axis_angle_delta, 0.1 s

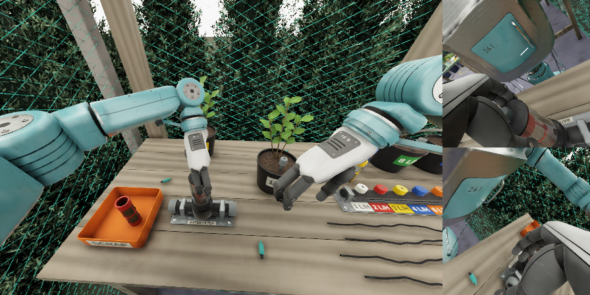R 350 -177 234, 0 0 -100, -10 100 0, 58, tips 15 10 125, 21 83 126, 4 83 126. L 471 30 162, 0 0 -100, 97 26 0, 51, tips 17 -14 125, 22 -81 126, 4 -79 126. Base. Camera 203 -8 481, 79 -7 -61, -9 -100 0

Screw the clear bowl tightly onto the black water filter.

right position: 0.0 0.0 0.0; thumb: 0.0 0.1 0.0; index: 0.0 0.0 0.0; middle: 0.0 0.0 0.0
left position: 0.0 0.0 -0.1; rotation: 0.00 0.00 1.00 24.5; gripper: 5.6; thumb: 0.0 0.3 0.0; index: 0.0 -0.2 0.0; middle: 0.0 -0.3 0.0
base: 0.0 0.0 0.0
